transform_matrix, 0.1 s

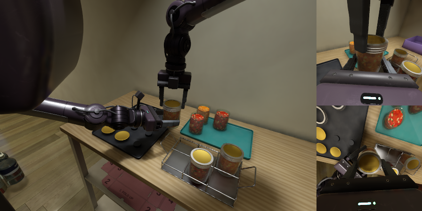R 284 -372 211, -1 0 -100, -41 -91 0, 70. L 286 -375 148, 12 -98 -18, -99 -12 0, 69. Base. Camera -192 -202 476, 85 -21 -48, -22 -98 3
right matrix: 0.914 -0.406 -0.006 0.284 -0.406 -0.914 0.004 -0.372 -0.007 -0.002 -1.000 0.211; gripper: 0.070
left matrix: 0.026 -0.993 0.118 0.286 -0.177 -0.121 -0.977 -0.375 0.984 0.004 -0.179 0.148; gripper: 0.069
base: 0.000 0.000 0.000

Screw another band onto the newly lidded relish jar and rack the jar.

right matrix: 0.916 -0.401 -0.004 0.285 -0.401 -0.916 0.002 -0.372 -0.005 0.000 -1.000 0.212; gripper: 0.062
left matrix: 0.020 -0.993 0.118 0.286 -0.180 -0.120 -0.976 -0.375 0.984 -0.002 -0.181 0.148; gripper: 0.092
